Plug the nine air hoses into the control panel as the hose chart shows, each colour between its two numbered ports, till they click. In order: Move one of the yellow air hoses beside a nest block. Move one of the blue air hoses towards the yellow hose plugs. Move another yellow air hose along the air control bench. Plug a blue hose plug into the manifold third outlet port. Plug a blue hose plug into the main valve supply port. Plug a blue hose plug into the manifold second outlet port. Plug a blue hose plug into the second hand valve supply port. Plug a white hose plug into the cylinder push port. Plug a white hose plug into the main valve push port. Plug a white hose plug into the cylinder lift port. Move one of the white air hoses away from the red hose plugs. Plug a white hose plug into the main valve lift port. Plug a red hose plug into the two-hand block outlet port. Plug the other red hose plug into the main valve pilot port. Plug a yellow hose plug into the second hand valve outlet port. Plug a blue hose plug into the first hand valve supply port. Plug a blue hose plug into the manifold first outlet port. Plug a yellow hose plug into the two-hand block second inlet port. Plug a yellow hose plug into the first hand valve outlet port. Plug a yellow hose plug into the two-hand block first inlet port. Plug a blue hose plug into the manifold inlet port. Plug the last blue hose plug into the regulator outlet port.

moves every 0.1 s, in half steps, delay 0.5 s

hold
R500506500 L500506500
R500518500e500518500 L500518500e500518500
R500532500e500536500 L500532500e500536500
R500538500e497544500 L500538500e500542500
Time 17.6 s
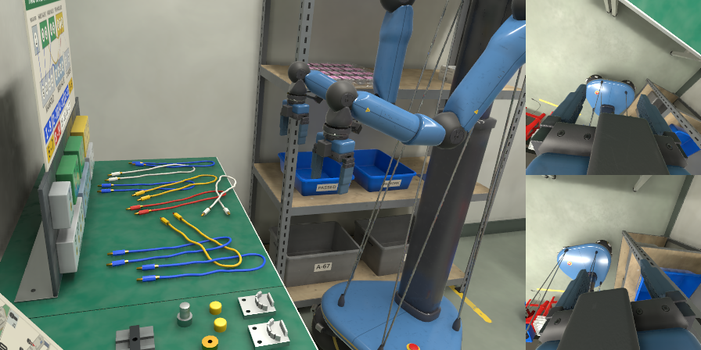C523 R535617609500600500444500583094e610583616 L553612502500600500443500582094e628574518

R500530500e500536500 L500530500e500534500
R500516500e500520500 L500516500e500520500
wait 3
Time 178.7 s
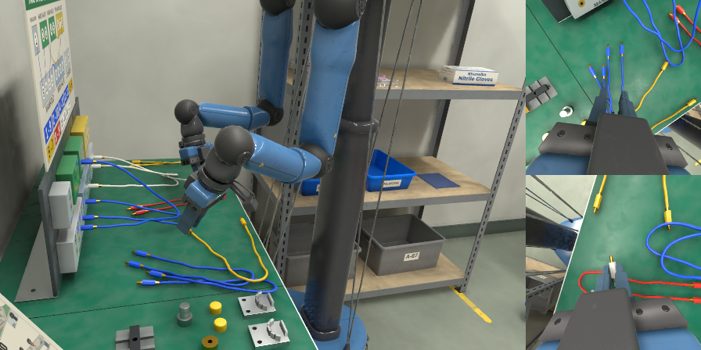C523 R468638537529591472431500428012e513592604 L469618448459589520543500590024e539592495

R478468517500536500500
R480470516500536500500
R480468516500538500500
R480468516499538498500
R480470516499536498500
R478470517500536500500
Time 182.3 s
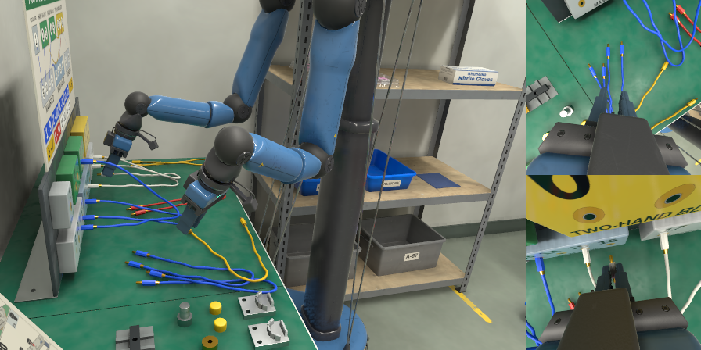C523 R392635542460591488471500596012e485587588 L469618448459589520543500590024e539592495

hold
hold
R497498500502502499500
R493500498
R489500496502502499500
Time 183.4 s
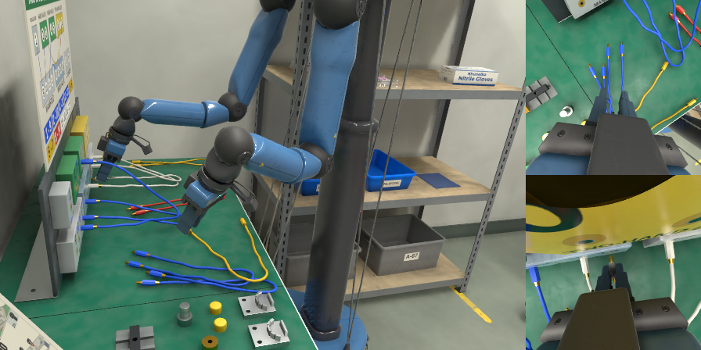C523 R389637541460591489472500596012e482585586 L469618448459589520543500590024e539592495

R479496493498500504500
R477496493
R474496493
R474496493498500507500
hold
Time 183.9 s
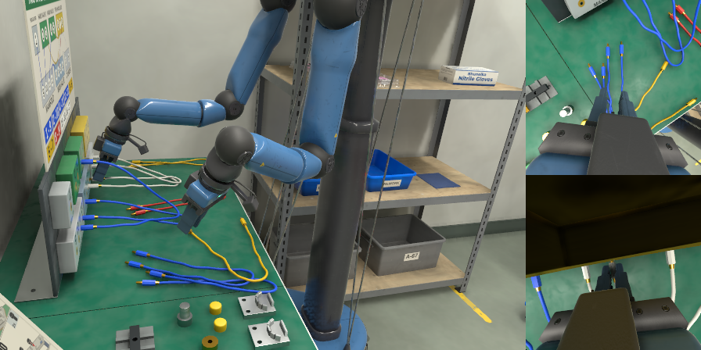C523 R386637540461591489472500596012e479584585 L469618448459589520543500590024e539592495

R486496496499500506500
R493496498
R500498500498500504500
R504498502498500501500 L499500498
R506498501
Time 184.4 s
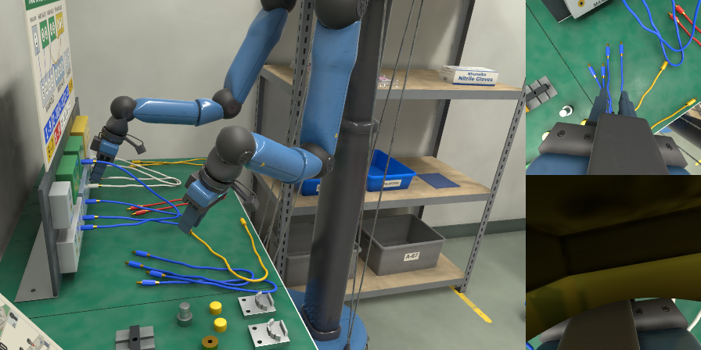C523 R385637540461592489472500596012e477583584 L469618448459589520543500590024e539592495

hold
hold
R504498502500500500512
hold
hold
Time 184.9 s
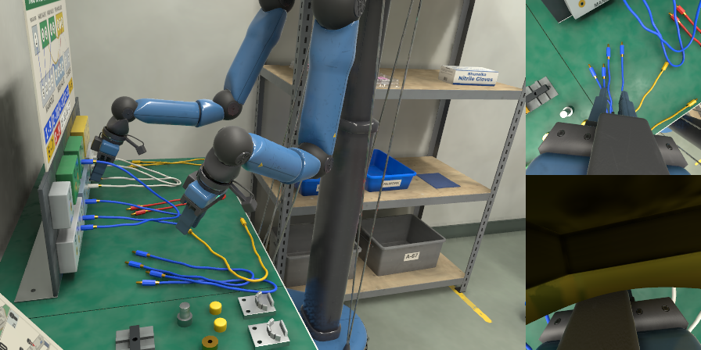C523 R385637540460591489472500596012e478584585 L468618447459589520543500590024e539592495

hold
hold
hold
R506488501
R515468503
R528444506
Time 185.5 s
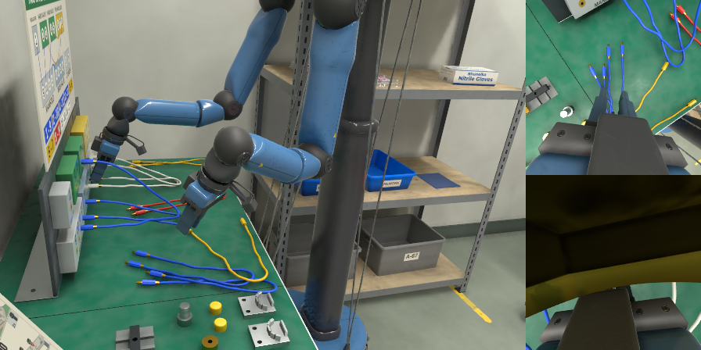C523 R385637540460591489472500596019e479584585 L469618447459589520543500590024e539592495

R540422512
R559422507500498500500
R580444495500492500500
R594470484502488499500
R601488473500486497500
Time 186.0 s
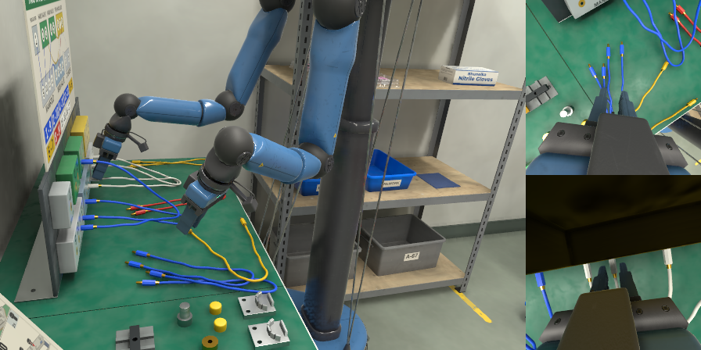C523 R387633540460591489472500596024e480585586 L469618448459589520543500590024e539592495

R604500463500484497500
R599504454502480499500
R581508438502476499510
R555518418499472498500
R531536424499476498500
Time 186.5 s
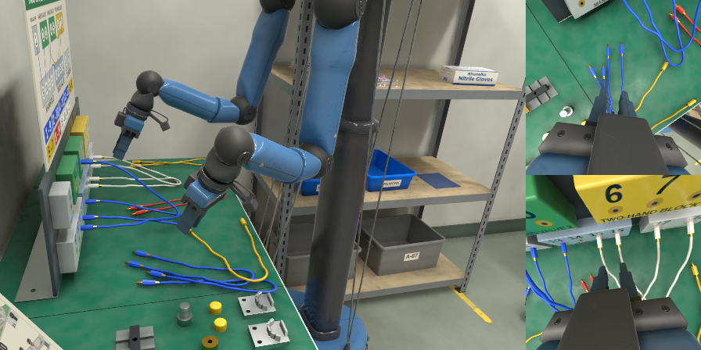C523 R405617540460591487467500594024e492589590 L469618448459589520543500590024e539592495

R512560457500486497500
R503560485
R500534497
R501510502
R501502502
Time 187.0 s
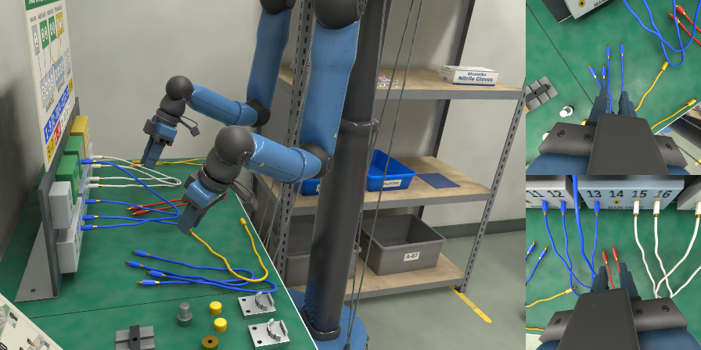C523 R428618525465591479449499586024e501591592 L469618448459589520543500590024e539592495

hold
hold
R494520499498500501490
R489542499
R486556498498498501500
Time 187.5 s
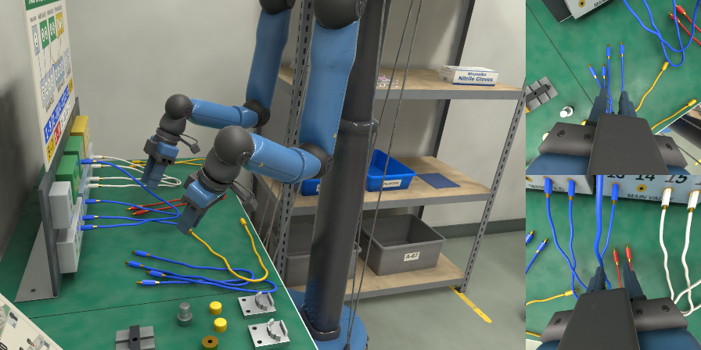C523 R430629519467592478444500583034e501591591 L469618448459589520543500590024e539592495

R485558497
R488554497500498503500
R491544495
R492536493
R493530495
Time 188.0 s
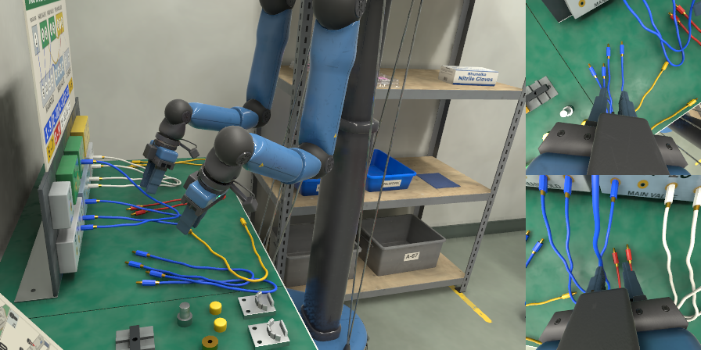C523 R429634519467591477444500583033e501591591 L469618447459589520543500590024e539592495

R499520498
hold
R501510502502500499477
hold
hold
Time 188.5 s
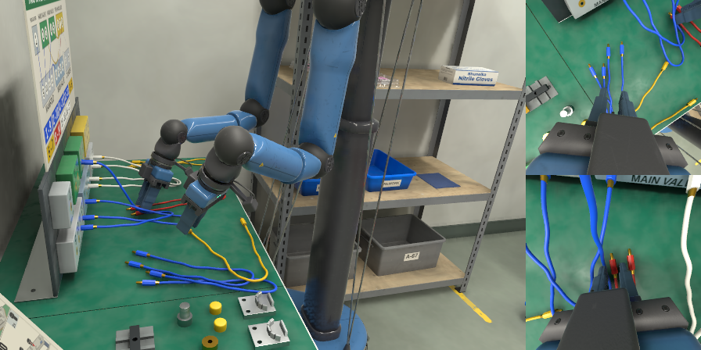C523 R425647518465591476442500582024e500590590 L469618448459589520543500590024e539592495

hold
hold
R501510504502500499500
R506502508
R515490516
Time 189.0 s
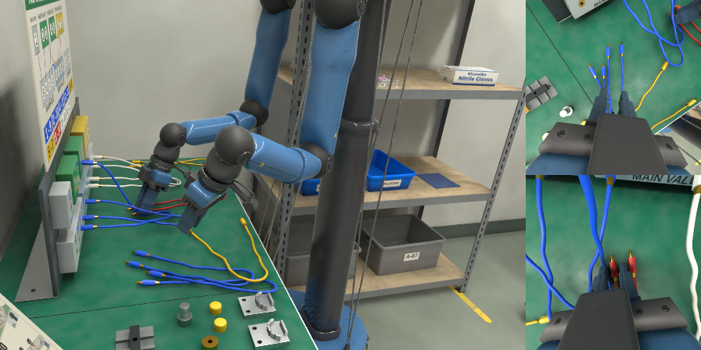C523 R425649517465590475443500582017e500590590 L469618448459589520543500590024e539592495

R520464515
R513428510
R501410514500502500500
R491408527500506500500
R482418548502508499500
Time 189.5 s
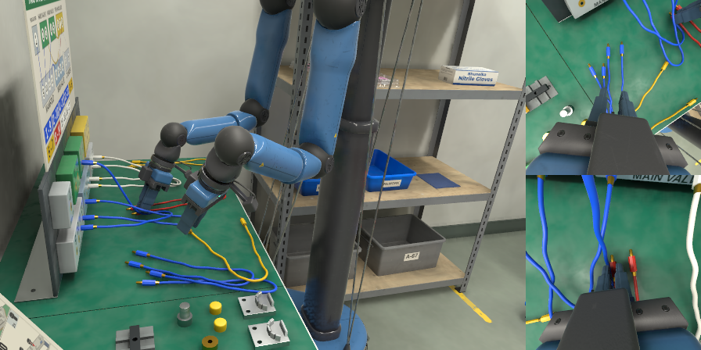C523 R426648518465590475443500582011e500590590 L469618448459589520543500590024e539592495

R471434569502512499500
R464448583500514500500
R463456588501516502500
R464458590501516502500
R464460590500516500500
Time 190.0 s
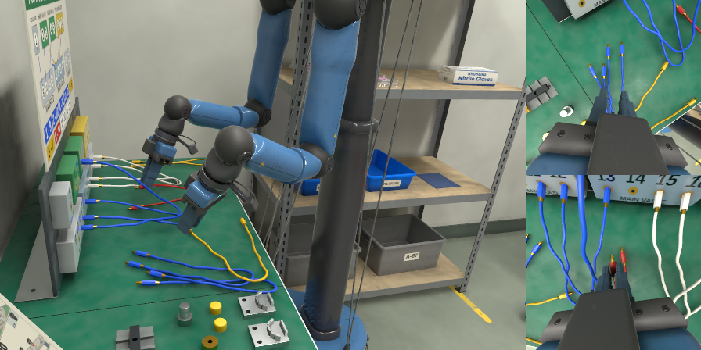C523 R427628524465591476445500583011e502591593 L469618448459589520543500590024e539592495

R463462591500516500500
R463462591503516500500
R455466585503516500500
R439470574501516502500
R422482547500512500500
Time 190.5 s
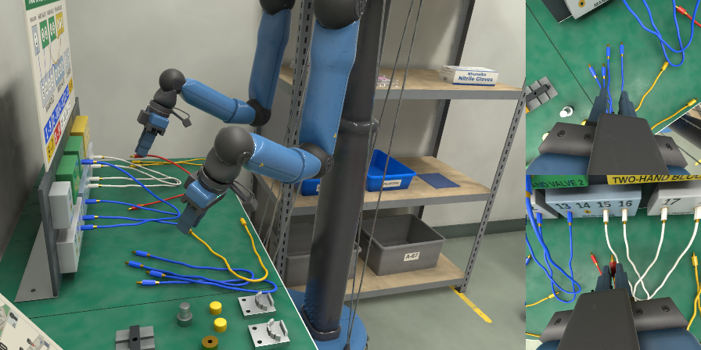C523 R417615546462591481456501590011e502591597 L469618448459589520543500590024e539592495

R411498510
R410506487501502502500
R420508479
R442504482
R468500489
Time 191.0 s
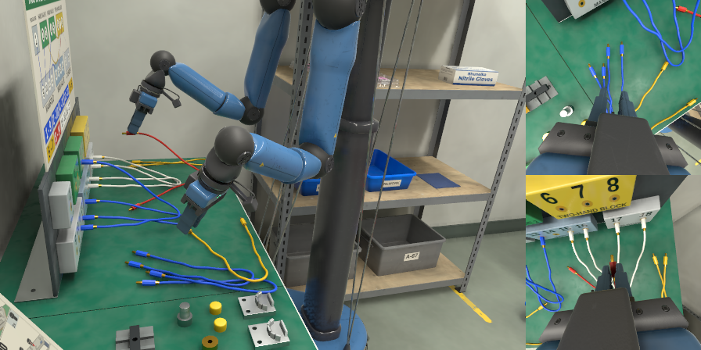C523 R404606568460591487470500595011e496591598 L469618448459589520543500590024e539592495

hold
R499498498
hold
hold
hold
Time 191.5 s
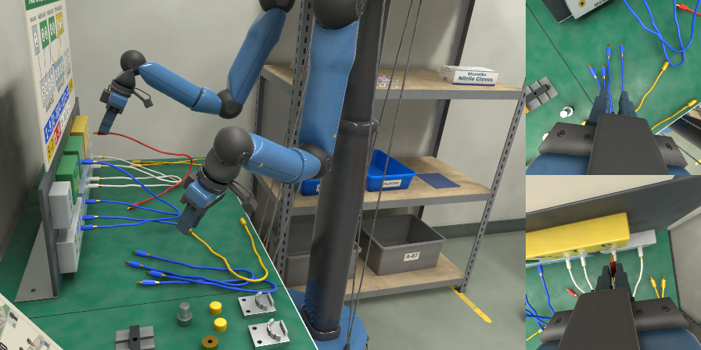C523 R383608566460591488471500596011e479585593 L469618447459589520543500590024e539592495

hold
R497496500500498500500
R493492498500496500500
R496494498500496500500
hold
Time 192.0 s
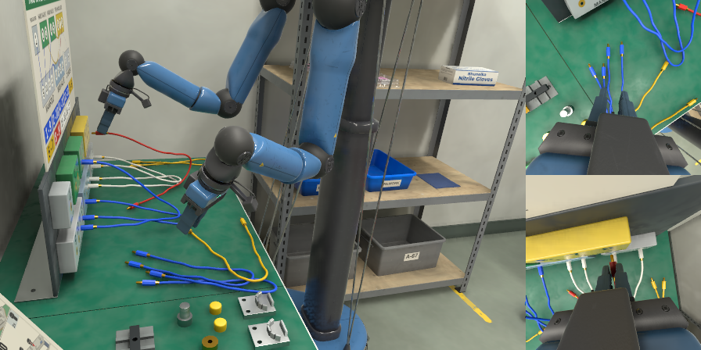C523 R383608565459591488471500596011e478585593 L469618448459589520543500590024e539592495

hold
R501496502
R501492502500498500500
R500494500
R497498500
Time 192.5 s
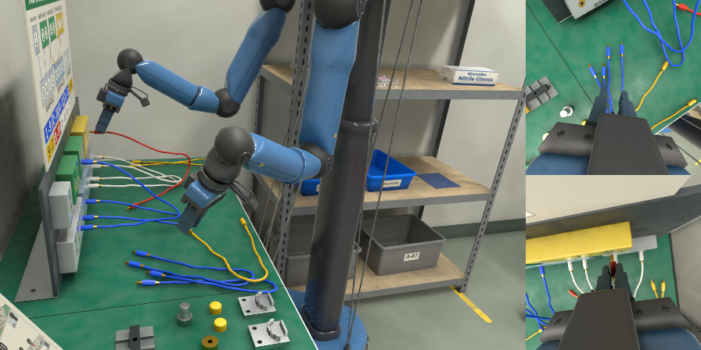C523 R382607565460591487469500595011e476584593 L469618448459589520543500590024e539592495

R493498498
R490498497
R490498497
R488498497
R482498494
